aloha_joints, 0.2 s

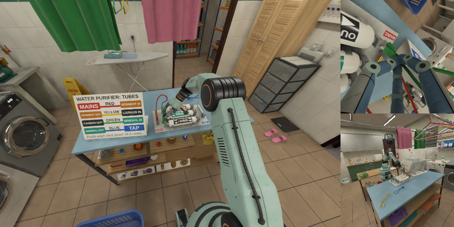R joints 3 46 71 40 75 -119, 568 119 121, -16 62 -77, -8 76 64, 0, tips 0 -3 147, 8 3 148, -7 5 148. Torso joints 293. Base. Head -12 46. Camera 50 194 686, 68 -14 -72, -20 -98 0
[0.060, 0.809, 1.237, 0.693, 1.308, -2.076, 0.00, 0.000, -0.003, 0.147, 0.008, 0.003, 0.148, -0.007, 0.005, 0.148, 0.293, 0.000, 0.000, 0.000, -0.201, 0.800]

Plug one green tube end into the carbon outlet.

[0.062, 0.835, 1.206, 0.700, 1.330, -2.069, 0.12, 0.000, 0.014, 0.136, -0.015, -0.009, 0.132, 0.016, -0.009, 0.131, 0.293, 0.000, 0.000, 0.000, -0.201, 0.800]
